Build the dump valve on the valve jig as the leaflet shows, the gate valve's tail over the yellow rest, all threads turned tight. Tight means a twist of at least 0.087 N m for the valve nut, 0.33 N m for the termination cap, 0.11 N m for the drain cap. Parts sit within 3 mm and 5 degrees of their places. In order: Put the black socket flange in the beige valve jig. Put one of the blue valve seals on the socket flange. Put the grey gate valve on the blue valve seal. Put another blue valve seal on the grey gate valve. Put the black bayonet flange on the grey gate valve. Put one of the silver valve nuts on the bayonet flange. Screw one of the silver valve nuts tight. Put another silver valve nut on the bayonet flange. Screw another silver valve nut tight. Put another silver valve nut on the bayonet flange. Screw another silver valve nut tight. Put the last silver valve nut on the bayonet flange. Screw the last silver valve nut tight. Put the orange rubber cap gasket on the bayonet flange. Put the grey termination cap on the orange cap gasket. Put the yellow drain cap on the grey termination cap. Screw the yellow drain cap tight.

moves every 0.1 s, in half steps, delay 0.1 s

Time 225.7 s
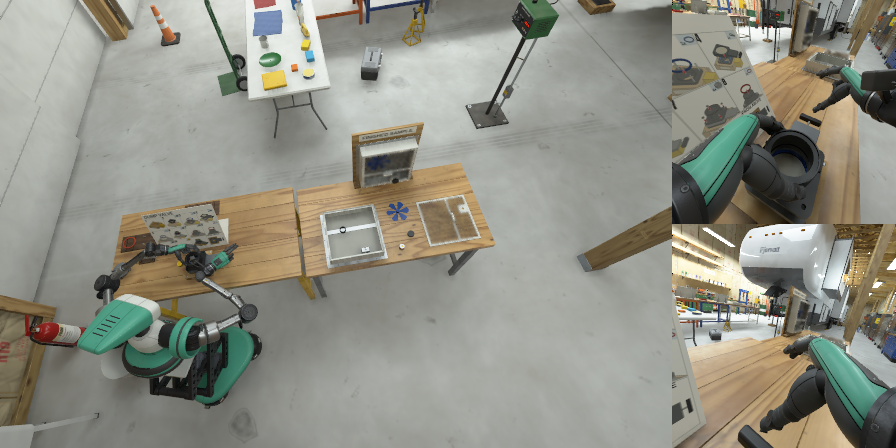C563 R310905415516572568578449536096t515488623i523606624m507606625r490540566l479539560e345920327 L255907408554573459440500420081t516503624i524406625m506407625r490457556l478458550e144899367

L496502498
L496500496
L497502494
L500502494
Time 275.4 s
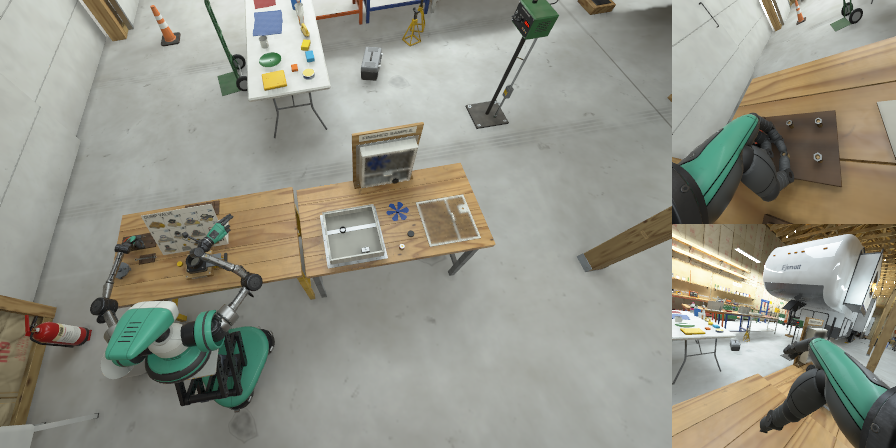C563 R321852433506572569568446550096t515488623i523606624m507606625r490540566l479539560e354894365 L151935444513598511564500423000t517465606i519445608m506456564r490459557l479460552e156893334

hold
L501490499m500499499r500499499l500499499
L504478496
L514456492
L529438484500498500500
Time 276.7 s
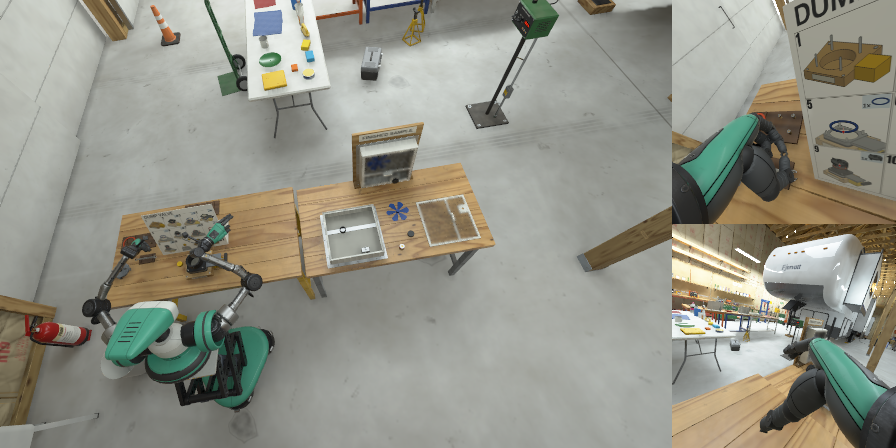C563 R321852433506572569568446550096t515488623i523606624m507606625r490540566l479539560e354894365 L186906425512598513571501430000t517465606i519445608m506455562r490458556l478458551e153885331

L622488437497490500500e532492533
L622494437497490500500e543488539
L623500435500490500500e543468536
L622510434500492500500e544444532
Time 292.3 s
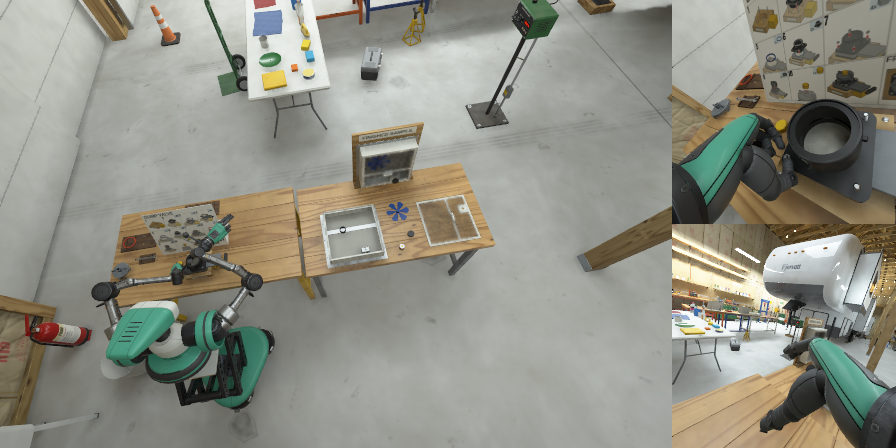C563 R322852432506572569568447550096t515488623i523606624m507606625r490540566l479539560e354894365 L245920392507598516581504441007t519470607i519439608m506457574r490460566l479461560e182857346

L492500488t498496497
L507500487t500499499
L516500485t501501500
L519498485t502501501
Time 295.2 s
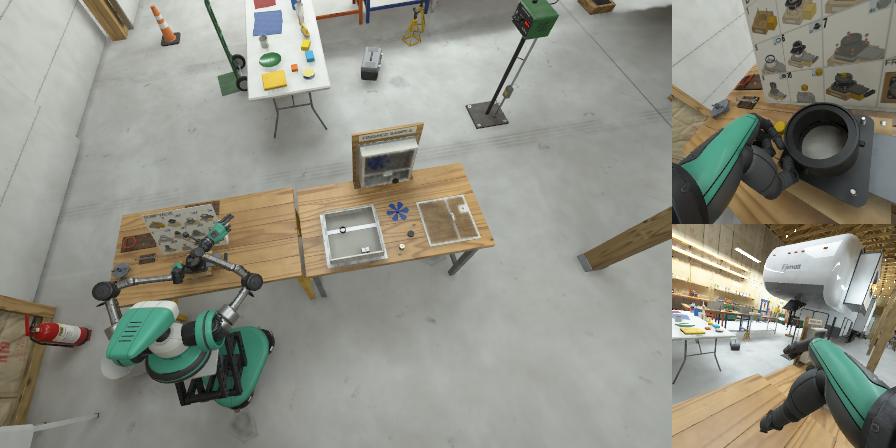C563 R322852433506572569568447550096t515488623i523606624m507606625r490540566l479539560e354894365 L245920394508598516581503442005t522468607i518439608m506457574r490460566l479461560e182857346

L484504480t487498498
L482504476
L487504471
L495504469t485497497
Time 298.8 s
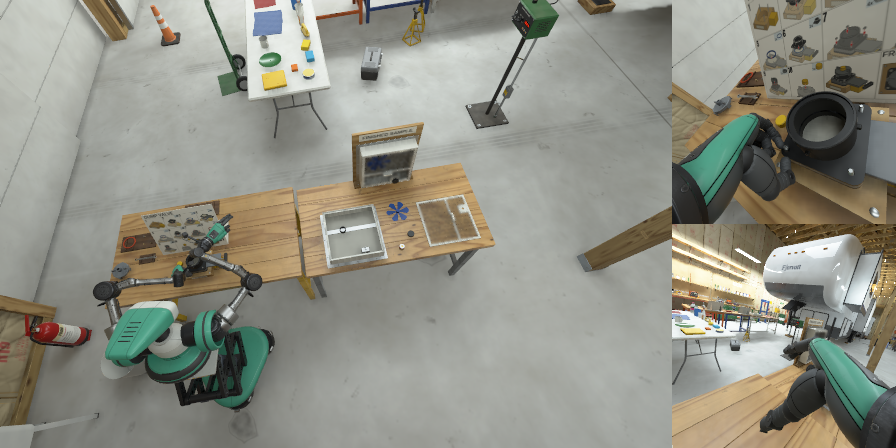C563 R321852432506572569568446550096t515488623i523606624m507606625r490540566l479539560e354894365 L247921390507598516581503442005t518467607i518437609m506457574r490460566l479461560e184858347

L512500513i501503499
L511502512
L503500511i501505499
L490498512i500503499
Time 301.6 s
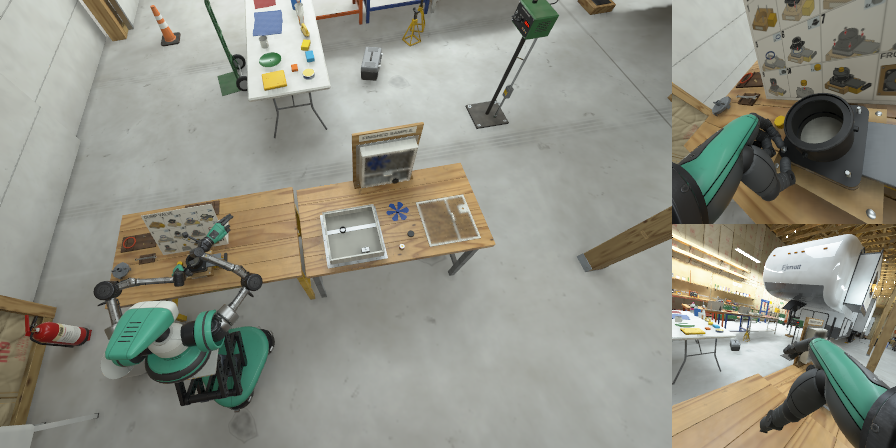C563 R321852433506572569568446550096t515488623i523606624m507606625r490540566l479539560e354894365 L248920391507598516581503442006t518467606i518437608m506457574r490460566l479461560e184858347

Li501504499
L506500503i501505499
L510500507
L512500510i501505498
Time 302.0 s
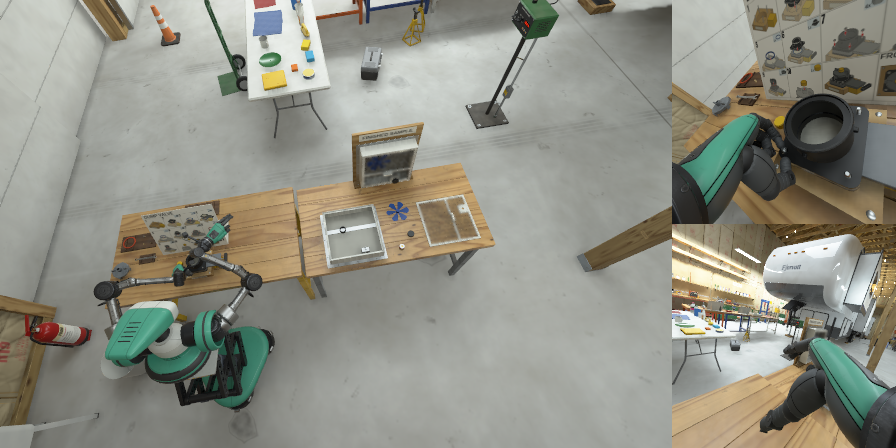C563 R321852433506572569568446550096t515488623i523606624m507606625r490540566l479539560e354894365 L248920391507598516581503442005t518467606i518437609m506457574r490460566l479461560e185858347

L511500512
L501500513
L490500512i500504498
L483500511i499499500
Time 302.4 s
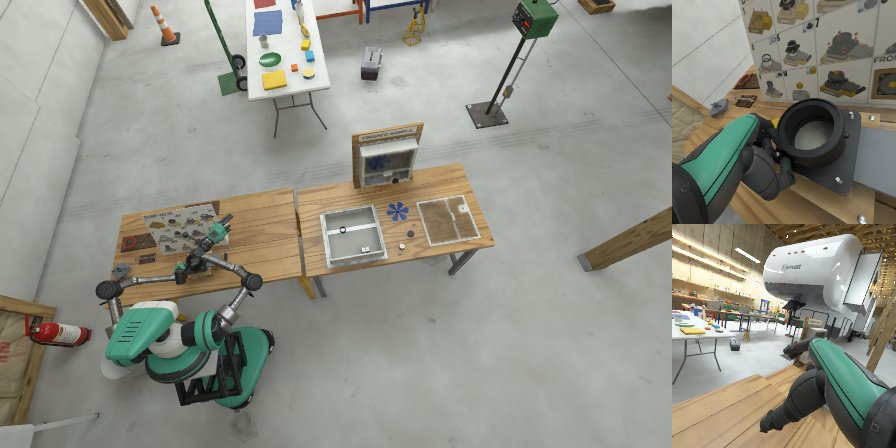C563 R322852433506572569568447550096t515488623i523606624m507606625r490540566l479539560e354894365 L249920394507598516581503441003t518467606i519442607m506457574r490460566l479461560e186858348

L481500509i499497501
L486500502e489496494
L490500493e490492493
L490498487
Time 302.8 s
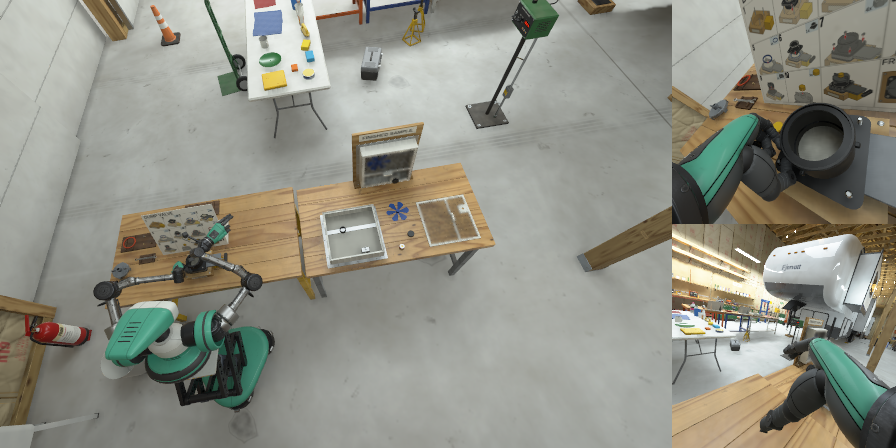C563 R322852433506572569568446550096t515488623i523606624m507606625r490540566l479539560e354894365 L246920395508598516581503441005t519468607i518439607m506457574r490460566l479461560e183858347

L489500486t498499500
L486500486
L485500484t495498499
L485500484t494497498
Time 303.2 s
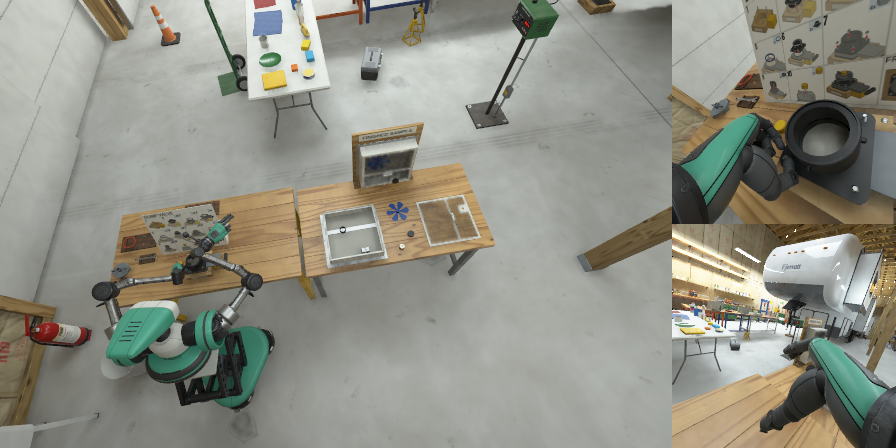C563 R322852433506572569568447550096t515488623i523606624m507606625r490540566l479539560e354894365 L245920392507598516581504441007t520470608i518439608m506457574r490460566l479461560e181857346

L488502487t495496497
L500502489
L512500486t501499500
L519498485t502501501
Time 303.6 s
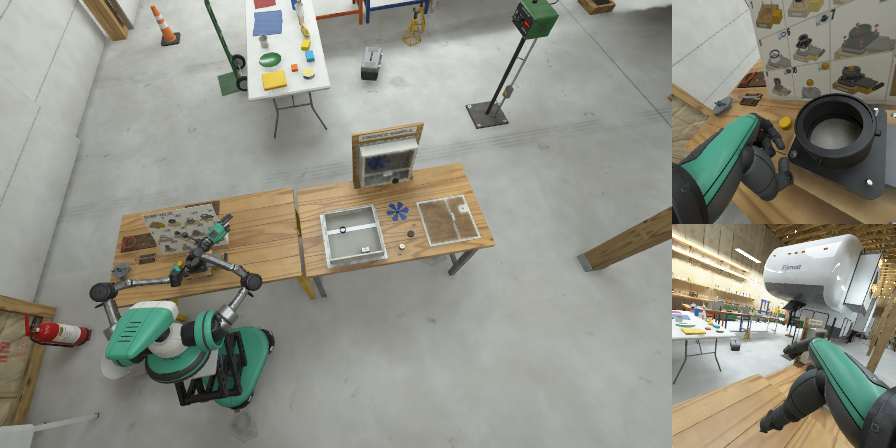C563 R321852433506572569568446550096t515488623i523606624m507606625r490540566l479539560e354894365 L244921390507598516581503441003t515466605i518439608m506457574r490460566l479461560e181857345

L519498488
L514500498
L510500507
L507500513
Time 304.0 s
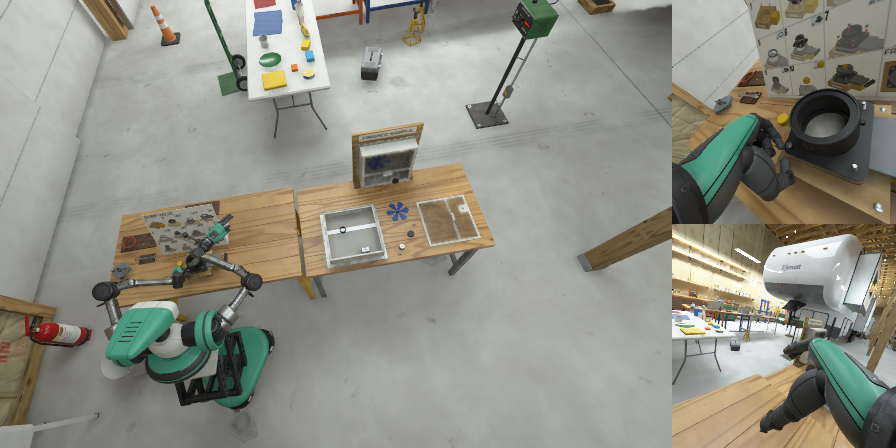C563 R321852432506572569568446550096t515488623i523606624m507606625r490540566l479539560e354894365 L247921389507598516581504441004t517467606i518439607m506457574r490460566l479461560e183857347

L507498513
L512500516
L515500516
L512500513
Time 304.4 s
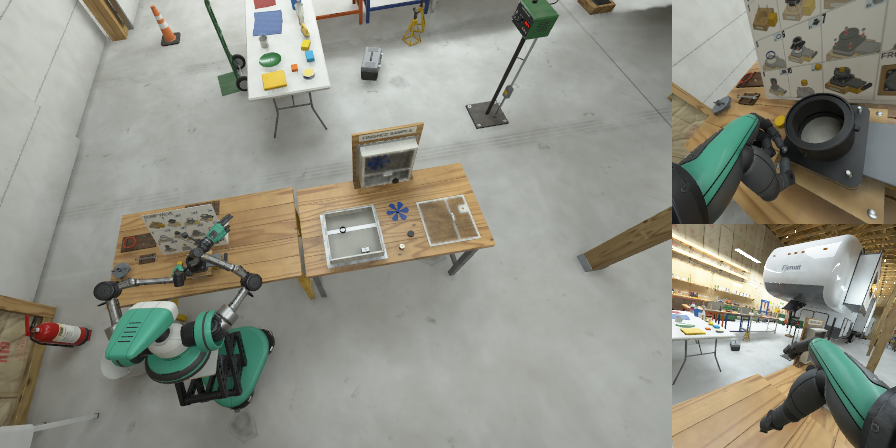C563 R321852432506572569568446550096t515488623i523606624m507606625r490540566l479539560e354894365 L248921391507598516581503442006t517467606i518437608m506457574r490460566l479461560e184858347

L508500512i500503499
L500500511i501504499
L488500514
L481500512i500501500
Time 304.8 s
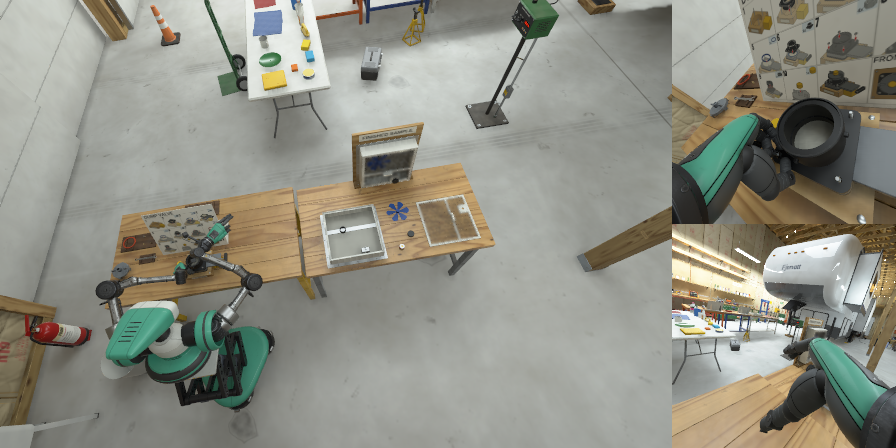C563 R322852432506572569568446550096t515488623i523606624m507606625r490540566l479539560e354894365 L249921394507598516581503441004t517468606i518439608m506457574r490460566l479461560e186858348

L481500509i499499500
L486500500e489496494
L490500493i500499500e492494494
L490498487e490492493
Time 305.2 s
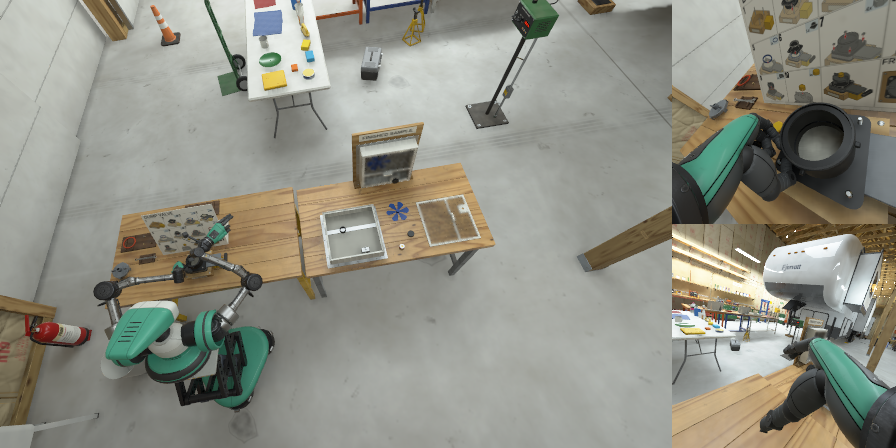C563 R322852433506572569568446550096t515488623i523606624m507606625r490540566l479539560e354894365 L246920395507598516581504441005t519468607i518439608m506457574r490460566l479461560e183858347

L489500486t498499499
L486502486
L485502484t495497498
L483502483
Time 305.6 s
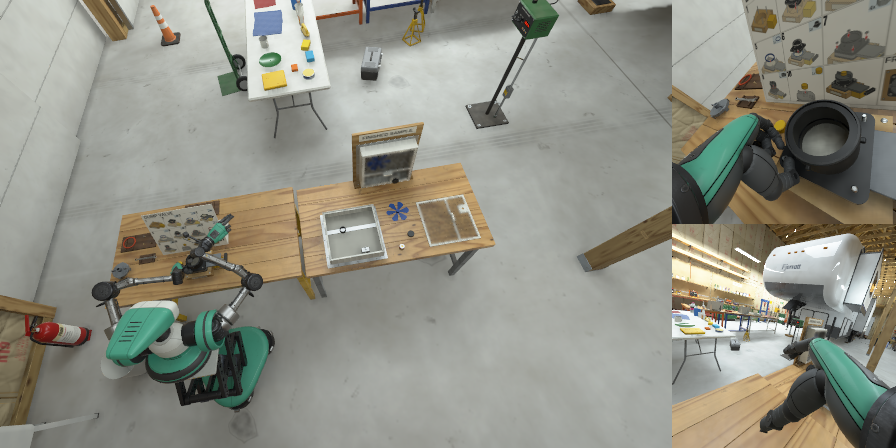C563 R322852433506572569568447550096t515488623i523606624m507606625r490540566l479539560e354894365 L245921393508598516581503441007t522470608i518439608m506457574r490460566l479461560e182857346

L486500486t493495497
L497500489
L512500486t500499500
L520500486t502501501
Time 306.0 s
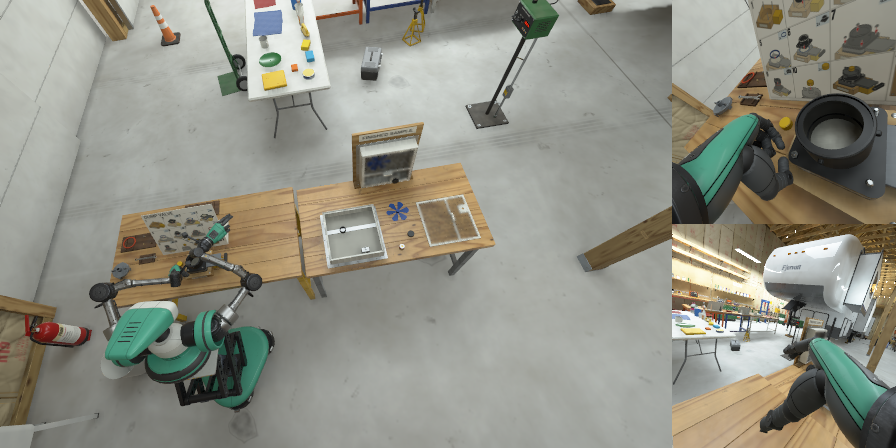C563 R321852433506572569568446550096t515488623i523606624m507606625r490540566l479539560e354894365 L243921390507598516581503441003t515465605i518439608m506457574r490460566l479461560e180857345

L519498488
L514498498
L510500507
L508502512
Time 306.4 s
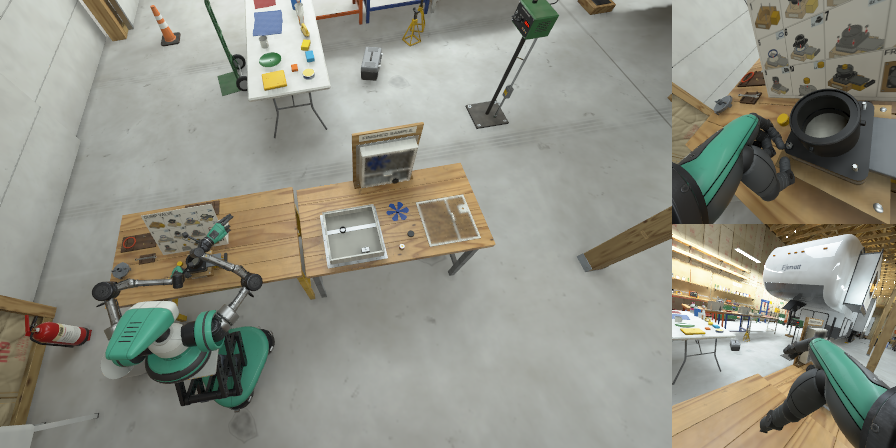C563 R321852432506572569568446550096t515488623i523606624m507606625r490540566l479539560e354894365 L247921389507598516581504441004t517467606i518439608m506457574r490460566l479461560e183857346

L507500513
L512500516
L515500516i500502500
L514500514
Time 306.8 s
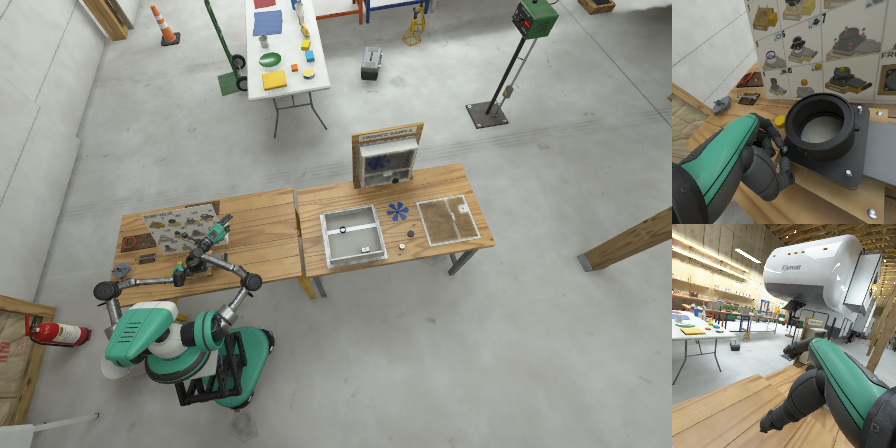C563 R321852432506572569568446550096t515488623i523606624m507606625r490540566l479539560e354894365 L248921391507598516581503442005t517467606i518436608m506457574r490460566l479461560e185858347

L508502512
L497500511i501504499
L487500512
L481500512i500500499
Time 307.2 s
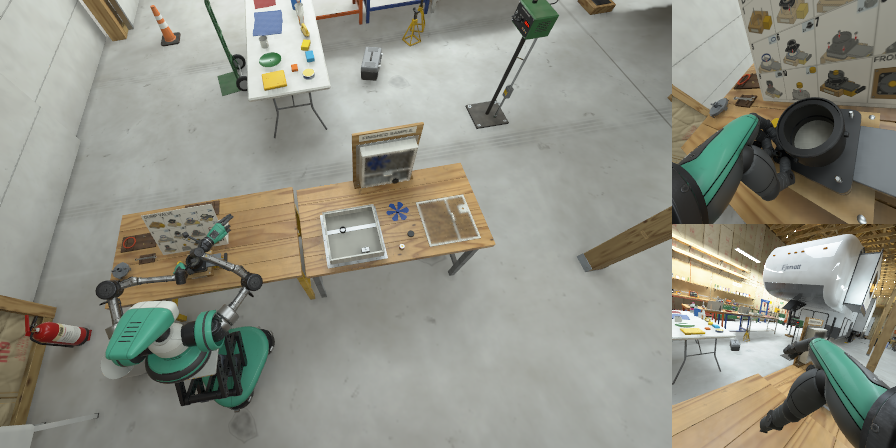C563 R322852432506572569568446550096t515488623i523606624m507606625r490540566l479539560e354894365 L249921394507598516581503441004t517467606i518439608m506457574r490460566l479461560e186858348

L483500511i500499500
L487498501
L490500493
L490500487e490492493
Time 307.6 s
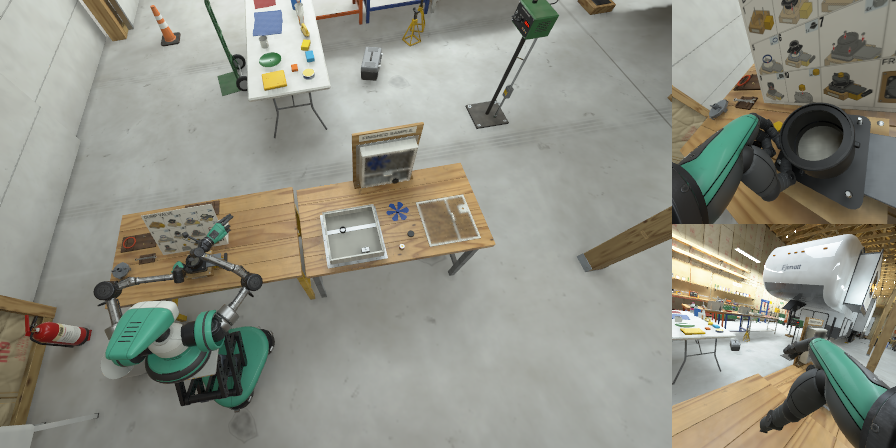C563 R322852433506572569568447550096t515488623i523606624m507606625r490540566l479539560e354894365 L246921395507598516581503441005t519468606i518439608m506457574r490460566l479461560e183859347

L489500486
hold
Lt494499500
hold
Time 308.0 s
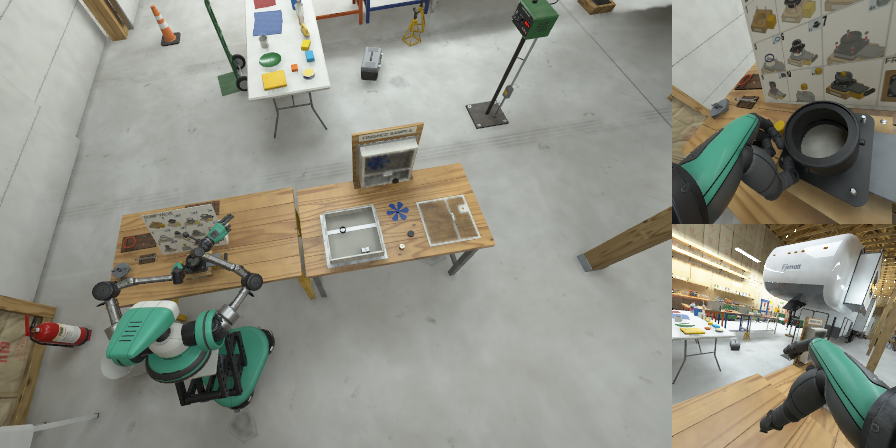C563 R322852433506572569568447550096t515488623i523606624m507606625r490540566l479539560e354894365 L245921394508598516581503441005t522468607i518439608m506457574r490460566l479461560e182858346

Lt493499499
Lt492498498
Lt491498498
L492502491t490498498
L488502487t489497497
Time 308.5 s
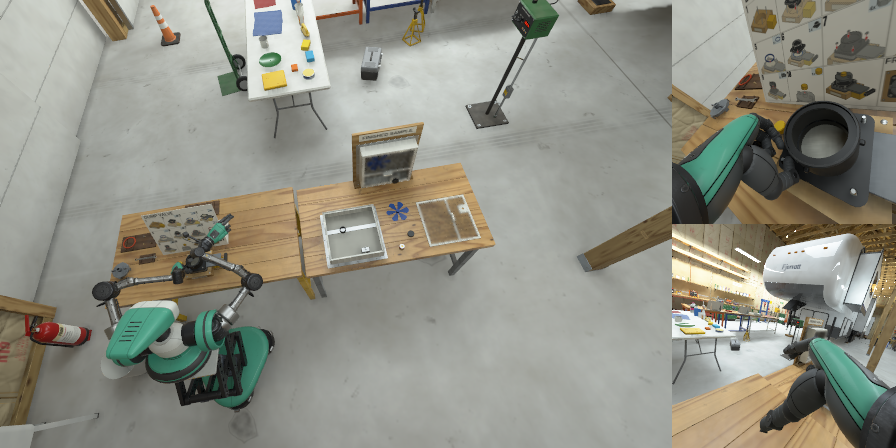C563 R322852433506572569568447550096t515488623i523606624m507606625r490540566l479539560e354894365 L245920394508598516581503442006t522468607i518439608m506457574r490460566l479461560e182857346

L485502481t488497497
L482502478
L484502474t487496496
L493500481t493496497
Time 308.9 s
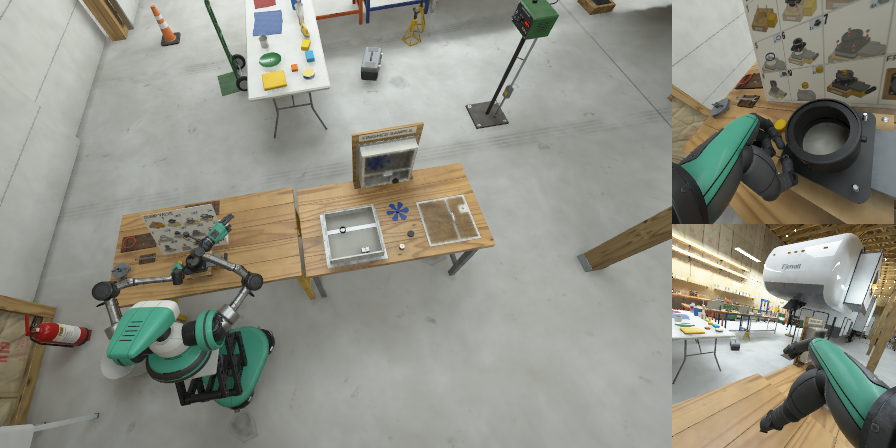C563 R322852433506572569569447550096t515488623i523606624m507606625r490540566l479539560e354894365 L245921392507599516581503441006t515469607i518439608m506457574r490460566l479461560e181857346

L512500486t504500501
L522500488t507502502
L520500492
L514498500t504501501
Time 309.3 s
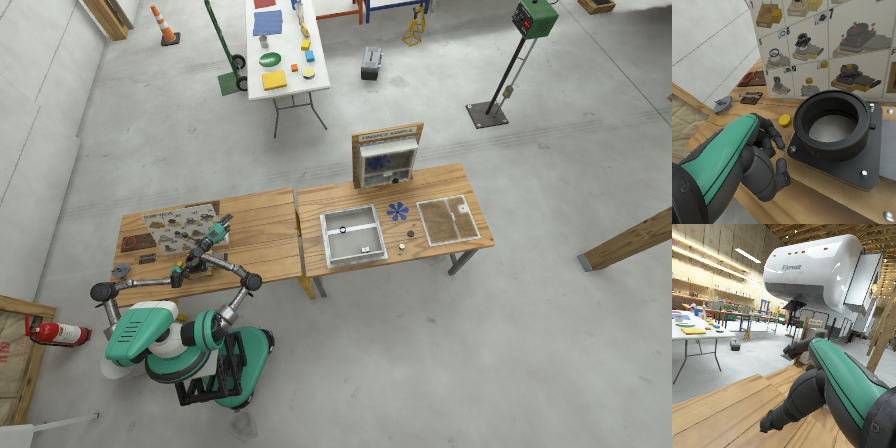C563 R321852433506572569568446550096t515488623i523606624m507606625r490540566l479539560e354894365 L245921389507598516581503441003t513466605i518439608m506457574r490460566l479461560e182857346

L508500509
L505500511
L508500514
L512500516i500501500
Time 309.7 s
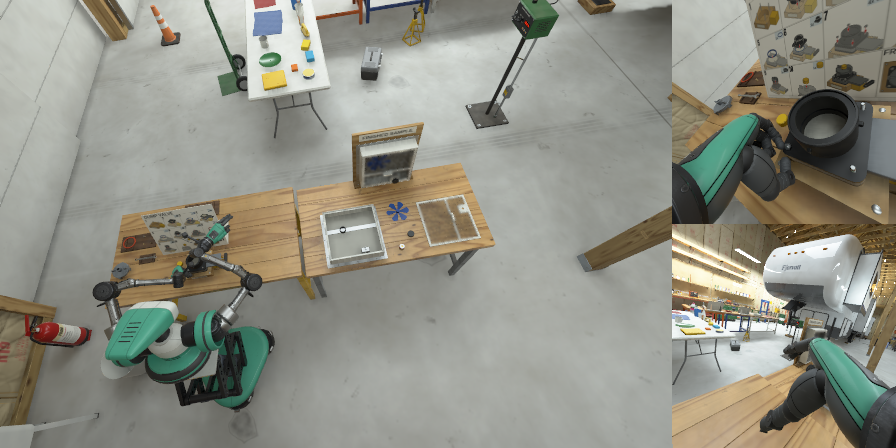C563 R321851432506572569568446550096t515488623i523606624m507606625r490540566l479539560e354894365 L247921389507598516581504442005t517467606i518438608m506457574r490460566l479461560e184858347

L515502516
L512502513i500503499
L505502511
L494500511i500504498
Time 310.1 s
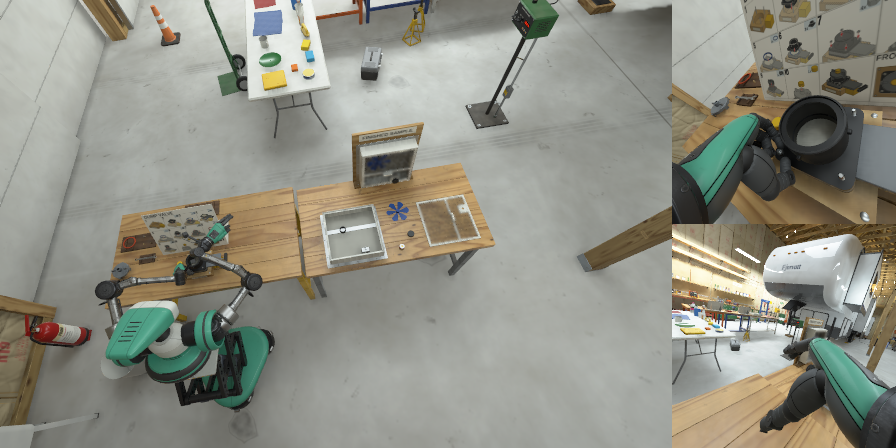C563 R321852433506572569568446550096t515488623i523606624m507606625r490540566l479539560e354894365 L249921392507598516581503442005t517467606i518437609m506457574r490460566l479461560e186858348

L486500514i500501499
L481500512
L483500508i500499500
L487500498e489496494
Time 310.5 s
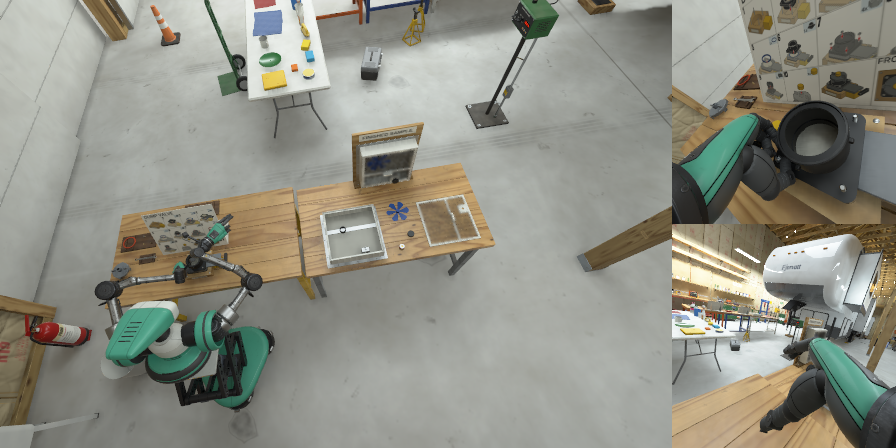C563 R322852432506572569568446550096t515488623i523606624m507606625r490540566l479539560e354894365 L247921395507598516581503441004t517467606i518440607m506457574r490460566l479461560e184859347

L490500490e492494494
L490500487i500500501e489496494
L489502486e486498494
L486502486t496499500e489498494
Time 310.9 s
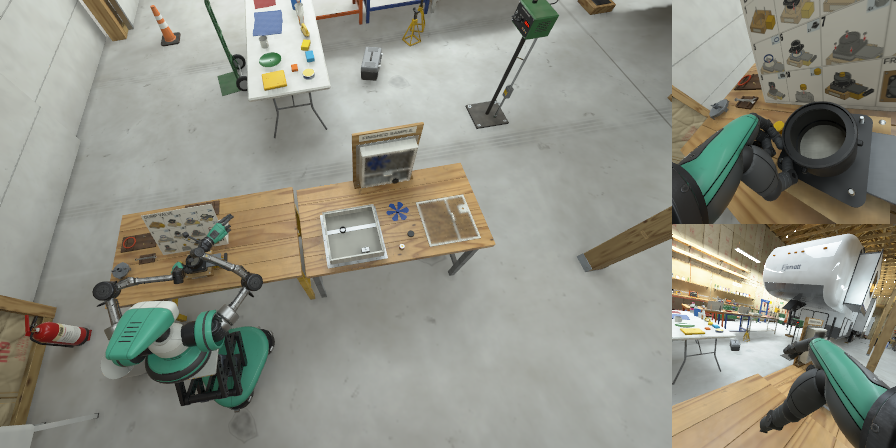C563 R322852433506572569568447550096t515488623i523606624m507606625r490540566l479539560e355894365 L245921394508598516581503441005t522468607i518439608m506457574r490460566l479461560e182858346

L485502484t494499500
L485502481t493498499
L488504481t492496498
L499502484t494495497
